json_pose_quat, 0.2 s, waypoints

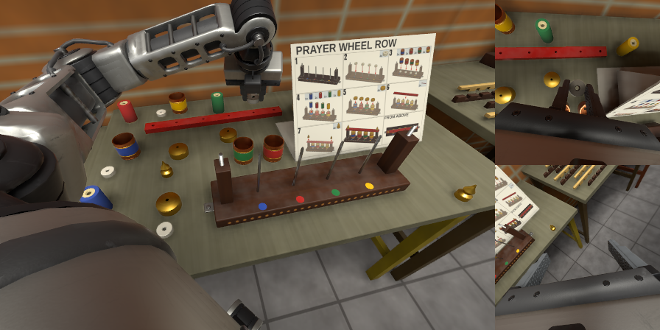R 412 -338 1020, 70 10 -71, 15 -99 0, 110. L 491 339 906, 41 29 -86, 59 -81 1, 29. Base. Head 38 47. Camera 103 50 1169, 54 43 -73, 62 -79 0
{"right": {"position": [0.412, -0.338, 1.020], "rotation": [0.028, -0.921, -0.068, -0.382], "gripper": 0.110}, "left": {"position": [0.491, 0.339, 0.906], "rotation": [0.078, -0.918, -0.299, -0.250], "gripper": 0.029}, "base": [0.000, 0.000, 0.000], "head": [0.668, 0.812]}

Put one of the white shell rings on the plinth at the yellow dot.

{"right": {"position": [0.412, -0.339, 1.020]}, "left": {"position": [0.491, 0.297, 0.938], "rotation": [0.072, -0.925, -0.275, -0.252], "gripper": 0.023}}
